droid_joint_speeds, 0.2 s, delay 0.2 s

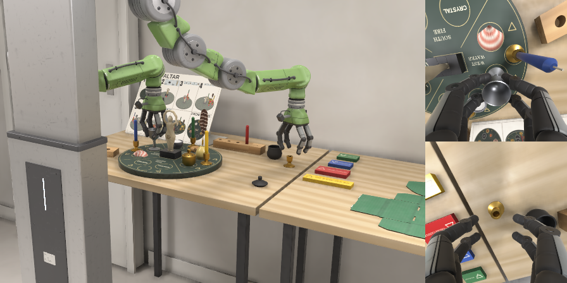R joints 26 34 17 39 145 109 48, 578 -445 66, 0 0 -100, 34 94 0, 59, tips 18 -38 146, 18 38 146, -18 38 147, -18 -38 147. L joints -23 -30 71 58 43 -123 -35, 416 57 83, 0 0 -100, 17 98 0, 16, tips 19 16 145, 18 -16 145, -18 -17 145, -18 18 145. Torso joints 785. Base. Camera -1071 -1048 563, 84 48 -27, 50 -87 1

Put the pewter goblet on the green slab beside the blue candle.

[0.00, 0.22, -0.38, -0.21, 0.24, -0.51, 0.24, 0.72, 0.000, 0.040, 0.000, 0.000, -0.039, 0.000, 0.000, -0.035, 0.000, 0.000, 0.035, 0.000, 0.00, 0.00, 0.00, 0.00, 0.00, 0.00, 0.00, 0.86, 0.005, 0.036, 0.010, 0.000, -0.051, 0.015, 0.000, -0.051, 0.015, 0.000, 0.056, 0.015, 0.000, 0.000, 0.000, 0.00]
